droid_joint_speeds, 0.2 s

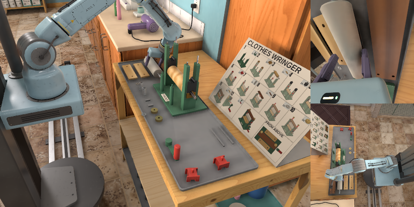R joints -15 56 -9 85 9 65 65, 594 140 41, -25 21 -94, 97 -1 -26, 62. Torso joints 522. Base. Camera 176 -967 644, 28 76 -58, 94 -34 1

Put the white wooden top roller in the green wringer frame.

[0.01, 0.06, 0.01, 0.01, 0.05, -0.08, -0.01, 0.14, 0.000, 0.000, 0.000, 0.00]
